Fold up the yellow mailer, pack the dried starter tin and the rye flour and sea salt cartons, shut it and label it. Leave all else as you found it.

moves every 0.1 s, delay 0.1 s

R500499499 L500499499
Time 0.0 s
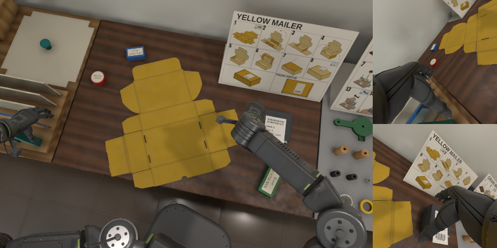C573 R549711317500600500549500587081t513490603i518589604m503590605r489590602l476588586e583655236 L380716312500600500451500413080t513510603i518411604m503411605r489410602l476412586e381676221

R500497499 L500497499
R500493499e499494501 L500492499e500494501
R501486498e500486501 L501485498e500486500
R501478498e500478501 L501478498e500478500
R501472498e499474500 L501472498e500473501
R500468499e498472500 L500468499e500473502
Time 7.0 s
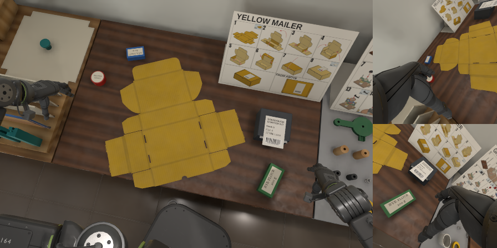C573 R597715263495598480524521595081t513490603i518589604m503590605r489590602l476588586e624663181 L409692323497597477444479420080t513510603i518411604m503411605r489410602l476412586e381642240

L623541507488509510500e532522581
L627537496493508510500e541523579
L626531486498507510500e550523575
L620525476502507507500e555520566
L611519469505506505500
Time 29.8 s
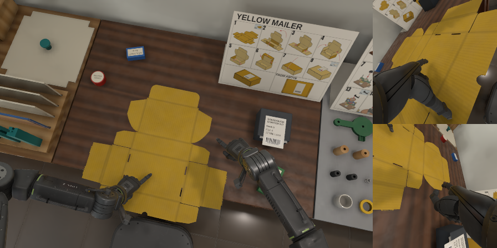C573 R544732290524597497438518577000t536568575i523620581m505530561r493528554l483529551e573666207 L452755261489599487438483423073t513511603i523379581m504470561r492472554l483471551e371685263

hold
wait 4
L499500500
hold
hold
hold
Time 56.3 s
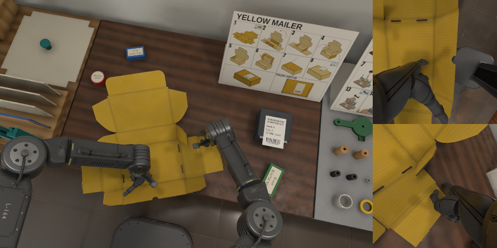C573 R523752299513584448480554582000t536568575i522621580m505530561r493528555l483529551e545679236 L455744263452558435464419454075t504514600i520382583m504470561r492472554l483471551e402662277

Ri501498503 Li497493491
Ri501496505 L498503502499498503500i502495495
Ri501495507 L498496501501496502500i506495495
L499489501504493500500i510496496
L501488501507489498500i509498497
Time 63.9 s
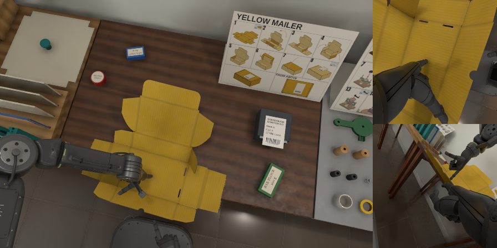C573 R481764218495598518462481591000t536568575i523620581m505530561r493528555l483529551e562699171 L452748264451573452447432450078t504514600i523378580m504470561r492472554l483471551e400657277

R503501504 Li508496493
Li508496493
R502501503 Li508496493
hold
Li507497494
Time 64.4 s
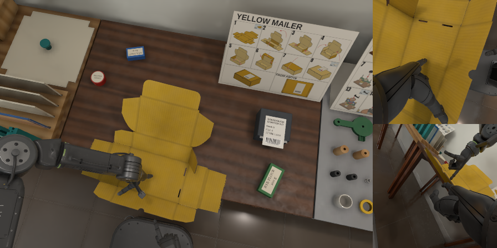C573 R482764219495598518462481591000t536568575i523620581m505530561r493528555l483529551e562699171 L452748264451573452447432450079t504514600i524376576m504470561r492472554l483471551e399657277

Li504500499
Li500503505
R501500502 Li497506509
R502500507499501500500 L499508499i495508511
R503499514498501499500 L498510499i493509513
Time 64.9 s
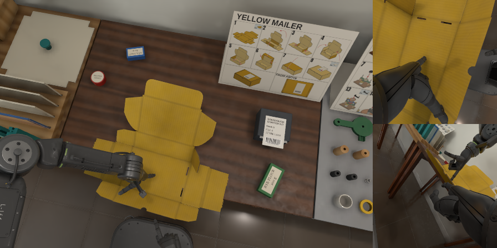C573 R482764219494598518462481591000t536568575i523620581m505530561r493528555l483529551e562699171 L452748264450572452447431451080t504514600i525373572m504470561r492472554l483471551e400657277

R503498519 Li493509512
R504496521497500499500 Li493509511
R505492521496499498500 Li495508510
R506487520494498497500e507492521 Li496508510
R507482518492496496500 Li498509511
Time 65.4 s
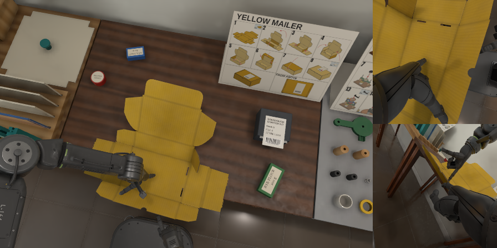C573 R484762226496599515463485591000t536568575i523620581m505530561r493528555l483529551e563699176 L453749264451574453445433451079t504514600i521375575m504470561r492472554l483471551e400657277

R508479517491495495500i499501500 Li499510512
R507479517491496495500i498500500 Li500512514
R507481518492497496500i497501500 Li501513515
R506484520494499497500i496503497 Li501513515
R506488521495500498500i495506493 Li502513515
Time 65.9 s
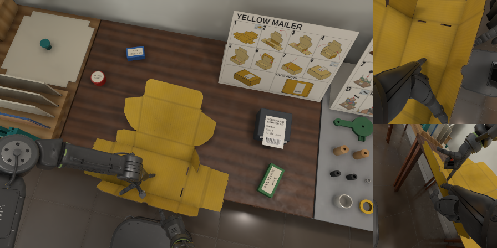C573 R487754232502600503456498590000t536568575i524618584m505530561r493528555l483529551e566694186 L453749264452574454445433451079t504514600i523375575m504470561r492472554l483471551e399657277

R506492522i493508490
R506495522i491506491 Li501513515
R505497517i489505492 Li500513515
Ri489505492
Ri491506490 Li498512513
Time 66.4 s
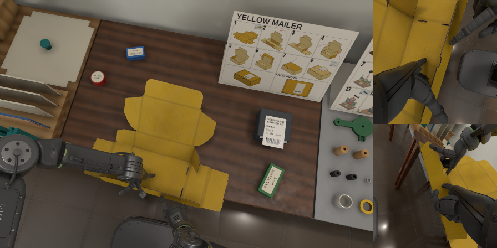C573 R489751240504600498455504589000t536568575i522619582m505530561r493528555l483529551e567691192 L453749265452574454445433450079t504514600i524375576m504470561r492472554l483471551e399657277

R501500504i491508488 Li497511512m501500499
Li496510511m501501498
Ri492505494 Li495513514
Ri492502498 Lt500503499i495513514m501502498
Ri492499502 Lt501495503i494513515m500502498
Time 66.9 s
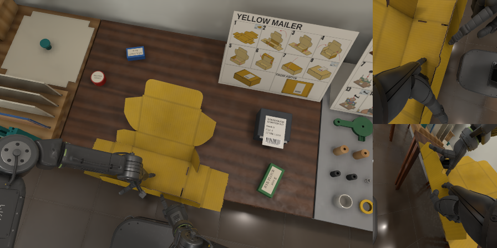C573 R489751240504600498455503589000t536568575i522619582m505530561r493528555l483529551e567691192 L453749265452574454445433450079t504514600i523375576m505470561r492472554l483471551e399657277

Ri493498503 Lt503484504i495513514m500503498
Lt504476505m499502498
Ri494502498 Lt504475504i496513515
Ri494506493 Lt502488503m499500499
R502502504499502499500i494509489 Lt501494501i497513515m499499500
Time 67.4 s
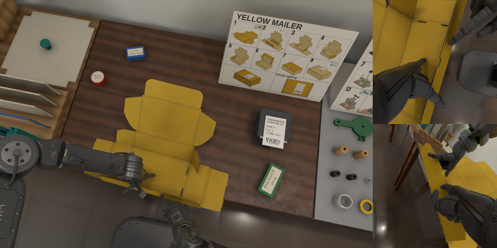C573 R489750240503600499454502589000t536568575i522617586m505530561r493528555l483529551e567691191 L453749265452574454444433451054t508491607i522375576m504471560r492472554l483471551e399657277

Ri494511485 Lt502489497i498511512m500498500
Li499509510m501497501
Ri493508488 Li500506508
L493510496i500504505m502499502
Li500502503m502501503
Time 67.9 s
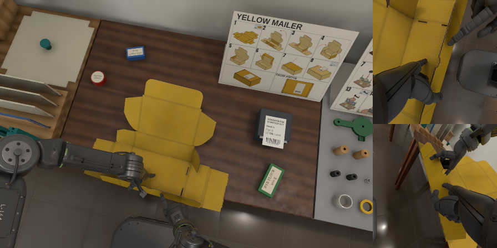C573 R490751241504600499454503589000t536568575i523621580m505530561r493528555l483529551e567691192 L453749265452574453445433451043t510478604i523376577m505468560r492472554l483471551e400657277

Ri493504493 Li499500501m502503503
Ri492504494 Li499499499m500505502
Ri492504495 Li498499499m499506500
Ri492501499 Li498500500m496506499
Ri492499501 Li499502504m495504497
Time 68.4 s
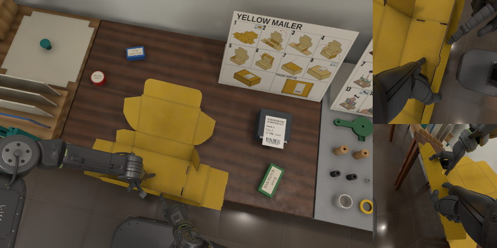C573 R490750240504600499454502589000t536568575i522621580m505530561r493528555l483529551e567691191 L453749264451573453446432451042t510478604i522372571m506472562r492472554l483471551e400657277

R501502504i494499501 Li501507510m496500496
Ri494498502 Li503511515m498497496
R503503501498501499500i495498503 Li504512516m502495498
R509504493497498500500i497498503 Li505512516m504493501
R518504484496494500500i499499502 Li505513516m504496502
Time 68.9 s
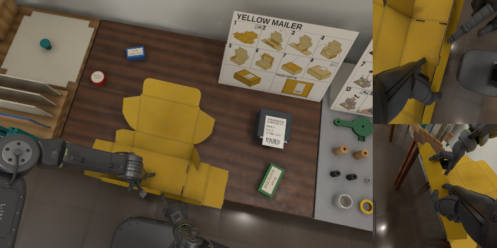C573 R490750241504600499454503589000t536568575i520619583m505530561r493528555l483529551e567691191 L453749265451574453445433450042t510477604i523374574m503470558r492472554l483471551e400657277

R532503478494492499500i501500499 Li505513515m502500502
R544501477492491497500i503502497 Lt501499500
R554500480490491495500i503503496 Lt501498500m499503500
R557499486489492494500i502504495 Lt503498501
R553500495490494493500 Lt504497501
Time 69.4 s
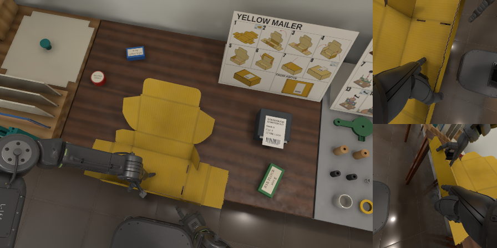C573 R507751231508599489443513581000t536568575i522618584m505530561r493528555l483529551e575677183 L453749265452574453446433449044t512479604i524374573m505470561r492472554l483471551e399657277

R543501506491495494500 Lt505496500i504513516
R528502518494495496500 Lt504495499i503513516
R515502528496495497500
R505501534498494498500
R498501537499492499500i500503495e495509530
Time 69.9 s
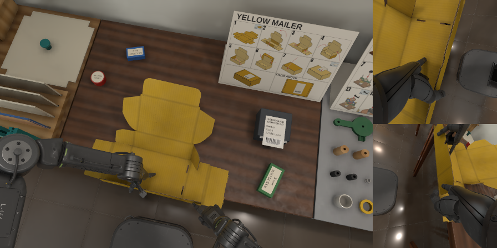C573 R522752236516597480438525574000t536568575i523620582m505530561r493528555l483529551e578669181 L453749265452574453446433449042t517477605i524374574m504470560r492472554l483471551e399657277

R492501538500488500500i500505493
R486501538501486500500i499505493
R480500534501487500500i499505493
R475500527501491500500i499505492
R469500518500495500500 Lt499502500i499503505
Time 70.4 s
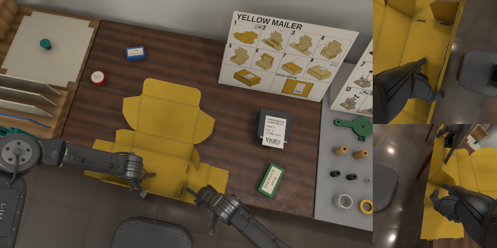C573 R518752252520597483426526562000t536568575i521621581m505530561r493528555l483529551e574674196 L453749265452574453446433449043t519478605i523374574m504470560r492472554l483471551e400657277

R472499510i501505493 Lt495501499
R492498505i503505493 Lt493500499i500504506
R516498501501501500500i505504492 Lt493499499i501506509
R533498495501506501500i506503494 Lt494498499i502509513
R538498489502511502500i505502496 Lt495497500i503512516
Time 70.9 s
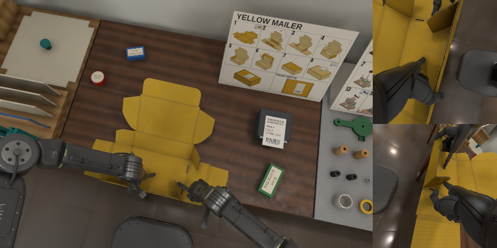C573 R514751256520597484425526561000t536568575i524626574m505530561r493528555l483529551e571677202 L453749264451574453446432450046t514480604i522372571m504470560r492472554l483471551e400657277

R534500482503517503500i502500499 Lt496498501i504512516
R525502477505520503500i497497505
R513505471507521504500i496495507 Lt500497499i501505507
R502508468509520504500 Lt500493498i502506508
R493511465510520504500i498498502 Lt500491497i503507509
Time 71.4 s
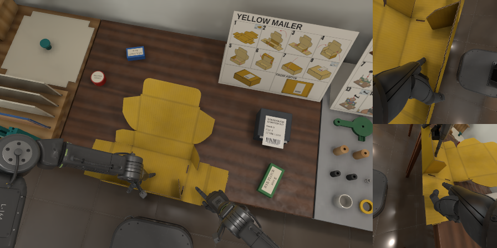C573 R525752246511599487443517580000t536568575i524622579m505530561r493528555l483529551e577671186 L453749265452574453446433450047t512481605i522373573m504470560r492472554l483471551e400657277

R486512464511519504500i499501499 Lt500492498i504508511
R482512465512519505500 Lt500493499i505509512
R481513466512519505500 Lt500494500i506511514
R480514467513519505500i500500499 Lt501495500i506512515
R481518471513518505500i500499501
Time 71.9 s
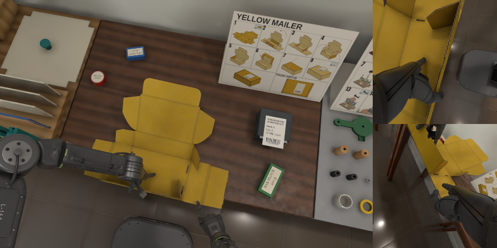C573 R519758231503600502468499595000t536568575i522622580m505530561r493528555l483529551e577672173 L453749265452574453446433450043t514478604i523374573m504470560r492472554l483471551e400657277

R484527479514515505500e487531489
R487536488514511504500
R492540498512506503500
R495535503509502502500
R498522504505500501500
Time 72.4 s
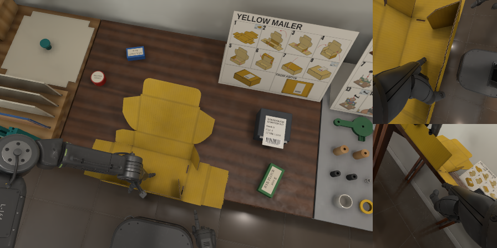C573 R513771225499598521487479597000t536568575i522621581m505530561r493528555l483529551e571685168 L453749265452574453446433449044t516479605i524374573m504470560r492472554l483471551e399657277

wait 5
R499500501
hold
hold
hold
R501501508501500500500 L497509496494499507500
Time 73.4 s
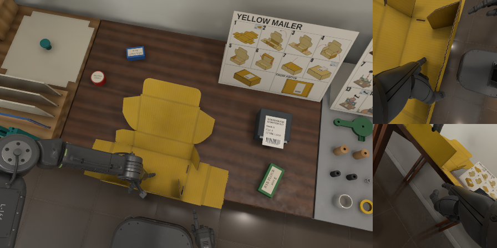C573 R512775225498597524487476596000t536568575i522621581m505530561r493528555l483529551e569690168 L453749265452574453446433449044t516479605i524374573m504470560r492472554l483471551e399657277

R503502514503500501500 L498509495494496507500
R504502521504500501500 L498509494493494507500
R505502523504500501500 L498508493493494508500
R505502523504501501500
R505501520503500500500 Lt500501500i497504505
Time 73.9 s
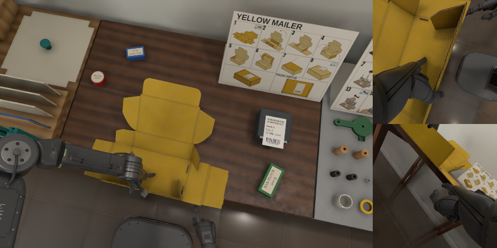C573 R514775233497596528487471595000t536568575i522621581m505530561r493528555l483529551e568691169 L454749264456574449450433446042t515477604i525374574m504470560r492472554l483471551e399658277

R504492513 L496509495t498503500i495504506
R503483507499497500500 L496509496494501507500t496506500i494505507
R504474504496493499500 Lt495504499i495506508
R505469506492489498500 Lt495502499i496508511
R505468507489486496500i499501498 Lt496497499i499509512
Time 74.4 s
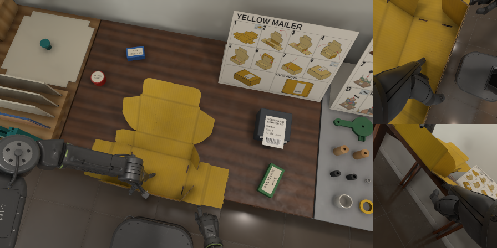C573 R516770237496596528482472594000t536568575i523619583m505530561r493528555l483529551e570688171 L454749263456574449450433445049t512483604i521373572m504470560r492472554l483471551e400658277

R504468509487484496500i498504494 Lt498489499i502511514
R502469511487483495500i497505492
R499470512486483494500i496508489 Lt501484499i507506508
R496473512486483493500i498508489 Lt503483498i508506508
R494475512487482493500i500504496 Lt505485498i510507509
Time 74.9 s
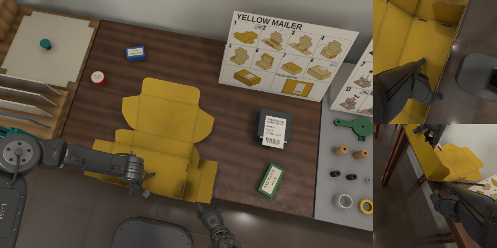C573 R518757240500600508458493591000t536568575i520622578m505530561r493528555l483529551e576675176 L454749263456574449451432445044t512479604i521374573m504470560r492472554l483471551e400658277

R496478514490481494500i503498504e503484525 Lt505489499i510509510
R500480518495481496500i508495508 Lt503496501i510510513
R512481523501484497500i511494507 Lt501503501i509513515
R524481527506487499500i513494506
R532478529509490499500i510499500 Lt498505499i498505508
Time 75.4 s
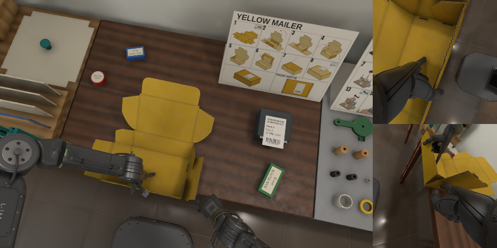C573 R519748247508600500436505577000t536568575i526616586m505530561r493528555l483529551e578668185 L454749264456574449451433444039t517474605i525373572m504470560r492472554l483471551e399658277

R534476529511493499500i502505494 Lt494508498i496509512
R530477526510495499500i492508491 Lt491510497i494512515
R525481522509496499500i487507493 Lt490509497i496512516
R515488514i487506492 Lt492504499i499512516
R507494507i486505492 Lt495498500i502512516
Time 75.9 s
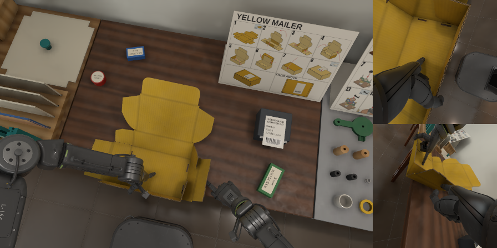C573 R533739259508599515429495570000t536568575i522619583m505530561r493528555l483529551e579661182 L454749263456574449450433445051t509486602i520372571m504470560r492472554l483471551e400658277

Ri490505492 Li505513516
Ri498505492
Ri510505493 Li502506509
Ri515504493 Li503510513
Ri515504493 Li503513516
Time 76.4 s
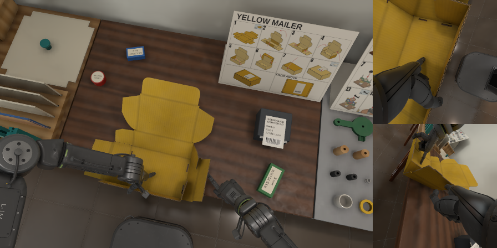C573 R534738260509598516429495570000t536568575i516624577m505530561r493528555l483529551e579660181 L454749263456574449451433445052t507486603i522372571m504470560r492472554l483471551e400658277

R498501500i515503493 Li505513516
Ri513502492 Li506513516
R498501500i508502494 Li507513516
R498500500i497501498 Li508513516
Ri486501501
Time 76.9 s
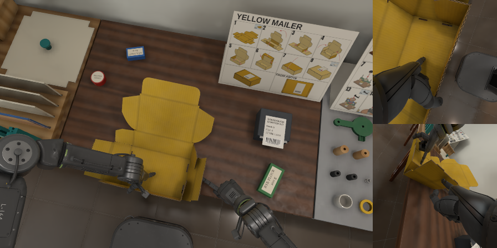C573 R534738260508598516429495570000t536568575i534626572m505530561r493528555l483529551e579660181 L454749263456574449451433445051t507486603i523373572m504470560r492472554l483471551e399658277

Ri485499503
Ri485498503
Ri487496503
Ri493499500
Ri503503496
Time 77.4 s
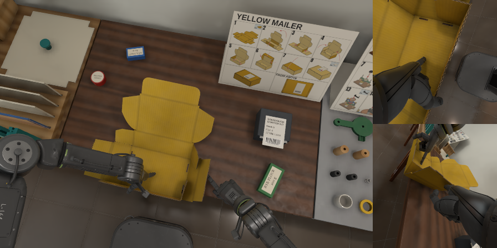C573 R533738259509598516429495570000t536568575i512621580m505530561r493528555l483529551e579660181 L454749264456574449452433444052t506486603i524373572m504470560r492472554l483471551e400658277

Ri515505494
hold
Ri515504493
Ri515502492
Ri511503492
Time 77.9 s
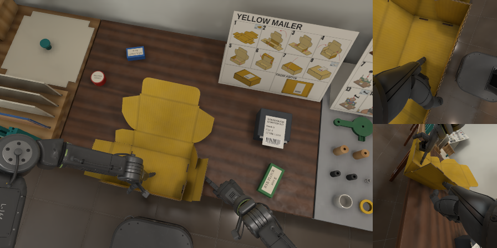C573 R533738260509598516429495570000t536568575i527625576m505530561r493528555l483529551e579660181 L454749264456574449452433444052t506487603i524373572m504470560r492472554l483471551e400658277

Ri503502495
Ri490503496
Ri486502499
Rt495468524i487460529m499515533r498510532l499505524
Rt481442530i491424528m499538543r496539547l496524540
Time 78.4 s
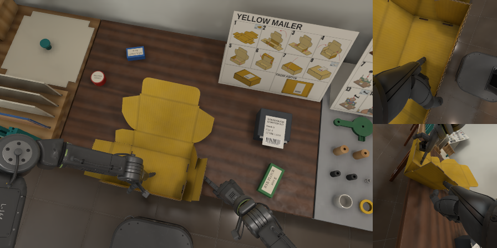C573 R533738259509598516429495570000t536568575i523626575m505530561r493528555l484529551e579660181 L454749264456574449452433444052t507486603i524373572m504470560r492472554l483471551e400658277

Rt483437526i495432523m499544538r495545542l491551535
Rt483455512i497465507m499546517r497548520l494554515
Rt489468500i499504504m500525504r501529504l500539496
Rt493482498i500525502m500516501r502517500l502513495
Rt496488497i501524498m500513498r501509499l501505498
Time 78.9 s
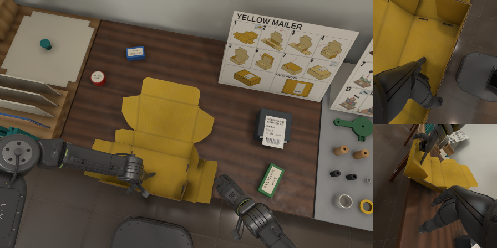C573 R533738259508598516429495570063t515497606i516564608m503582606r489582603l476584588e579660181 L454749264456574449452433444051t507486603i524373572m504470560r492472554l483471551e400658277

Ri502519496m500513498r500506499
Ri501512497m500511498
Ri501509497l499502499
Rm500502500
Rm500499500
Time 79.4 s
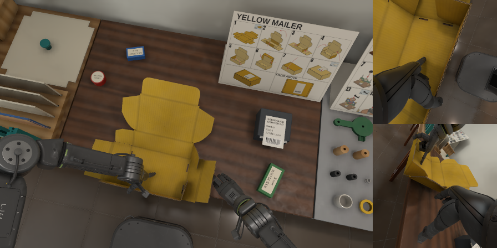C573 R533738260508598516429495570081t513489603i518586605m503596604r489590602l476588586e579660181 L454749264456574449452433444051t507486603i524373572m504470560r492472554l483471551e400658277

Rm500498501
Rm500497501e499506497
Rm501496501e499509494
Rm501496500e499511491
Re498512493
Rm500498500e498511493
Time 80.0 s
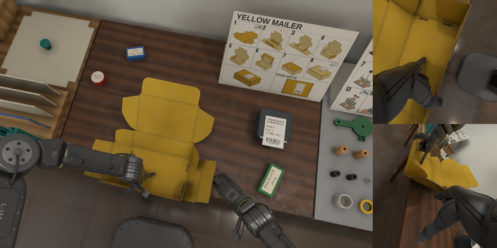C573 R533738260508598516429495570081t513489603i518585605m504591605r489590602l476588586e579663180 L454749264456574449451433444051t506486603i524373572m504470560r492472554l483471551e399658277

Rm500499500e498511493
Re497513492
Re497514491
Re496516491
Re495518490
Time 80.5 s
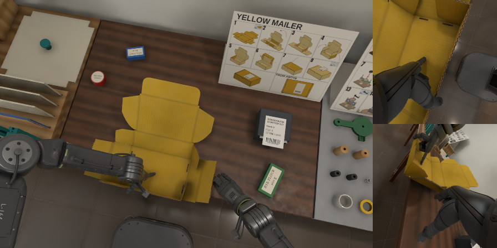C573 R533738259508598516429495570081t513489603i518585605m504589605r489590602l476588586e578668177 L454749264456574449452433444051t506486603i524373572m504470560r492472554l483471551e400658277

Re494519490
hold
hold
hold
Rm499501501
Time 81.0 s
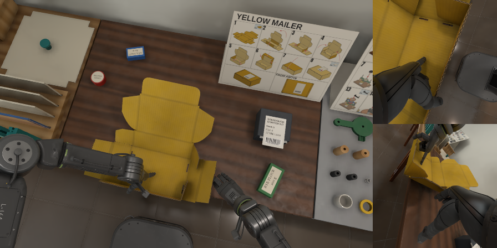C573 R533738259508598516429495570081t513489603i518585605m504589605r489590602l476588586e576674173 L454749264456574449452433444052t506487603i524373572m504470560r492472554l483471551e400658277

hold
hold
R493496506502496501500t500505502i500497500m500495500r500495500l501496502
R485492511503492501500t500511501i500492500m501489499r500490500l501492504
R479489516504489502500t500511501i500491499m501489499r500488500l501492504
R477488517505488502500t500512500m500490499r500488500l500494503
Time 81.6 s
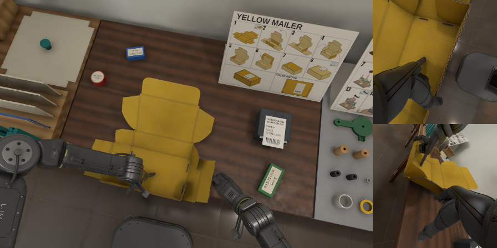C573 R531737261507598518426493567077t513493604i517581607m503585606r489585602l477585588e576676174 L454749264456574449452433444052t506486603i524373572m504470560r492472554l483471551e400658277

R476487518505487502500t499512500i500493499m500489500r500488500l500493503
R475487517505487503500t500506500i500498500m500498500r500493500l500492502
R476489516505486503500t501520499i500488500m500494500r500495500l500492501
R476491514506486504500t503535491i500480497m500490498l500495500
R476493512506486505500t504545483i500473495m500485497
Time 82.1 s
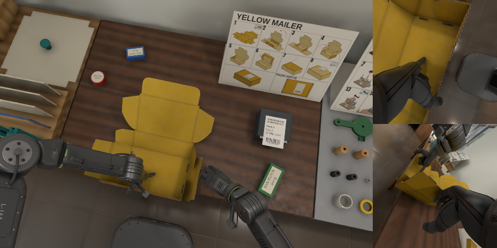C573 R521731269499597526415486551050t513509605i517571605m503572605r489570602l477572592e573683182 L454749264456574449451433444052t506486603i524373572m504470560r492472554l483471551e400658277

R476495510506486506500t499490501i500504501m500500501
R476498509505487507500t498474506m500506502
R477501508504489508500m500510502
R478505507503492508500i500506500m500507501
R480508507503494508500
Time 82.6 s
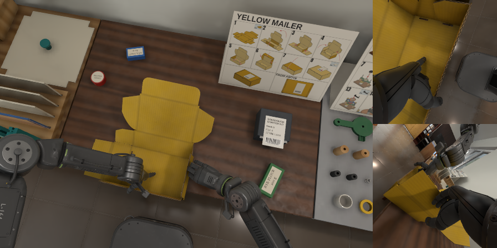C573 R510729274484593532408474531038t513515604i518566606m503566605r489569602l477570592e569690188 L454749264456574449451433444051t506486603i524373572m504470560r492472554l483471551e400658277

R481511506503495507500m500504500
R482513506502496507500
R483515505501497505500i500502500
R484517504i500503500m500498500
R486517503500499499500i500504500m500497500
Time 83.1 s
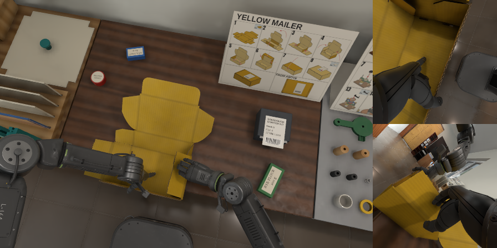C573 R502734276471590534410463522045t513511605i517565605m503572606r489569602l477570592e563697191 L454749264456574449451433444051t506485603i524373572m504470560r492472554l483471551e400658277

R489515503499500495500i501505501
R490511502498500490500i501507501
R492508502497500487500m500499500
R495505501497500490500i501506500
hold
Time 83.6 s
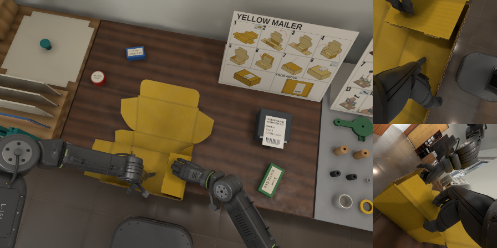C573 R497739277478592532407471522046t513511605i517569606m503569606r489569602l477570592e560699195 L454749264456574449451433444051t506485603i524373572m504470560r492472554l483471551e400658277

Ri501502500
R500501500500500499500i501500500
hold
Ri500498500
L495507496
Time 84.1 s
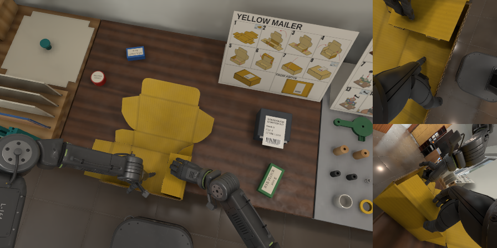C573 R497740277483594531406475522047t513510605i518572605m503568606r489569602l477570592e560699196 L454749264456574449451433444051t506485603i524373572m504470560r492472554l483471551e399658277

Ri500497500 L493500496495504505500
Ri500496500 L490492497497507503500
L488480498500510499500i496505507
Ri500495500 L486470501503511496500i489502502e480476500
Ri500495500 L484464504506512493500i491499498e473469498
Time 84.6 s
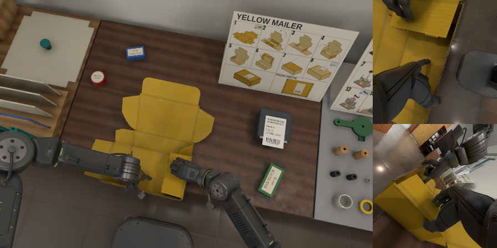C573 R497740278482594530406475522047t513510605i518571605m503568606r489569602l477570592e561699196 L451745264454575453447434448044t505483603i526382584m504470560r492472554l483471551e397655277

Ri500495500 L481465508508513492500i498499499
Ri500495500 L481474510507511492500i502499499
L487487507
Ri500495500
Li501500500
